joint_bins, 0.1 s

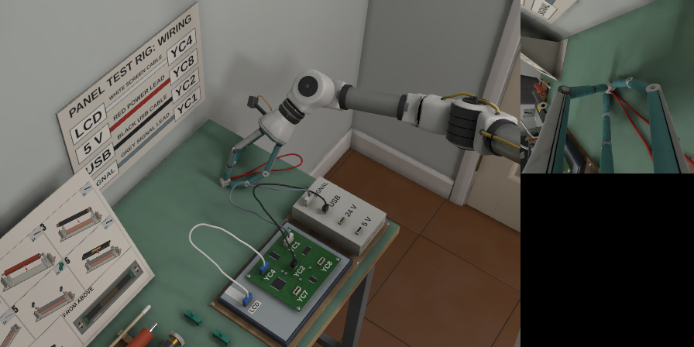R joints 51 39 -50 49 -72 56 -74, 760 -218 19, 42 64 -64, -35 -54 -77, 14, tips 0 -5 198, 17 7 199, -15 7 200. Torso joints 389. Base. Camera 172 761 1437, 29 -56 -78, -89 -46 0

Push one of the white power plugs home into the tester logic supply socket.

128 128 128 128 128 128 128 21 128 128 128 127 128 128 129 128 128 128 128 128 128
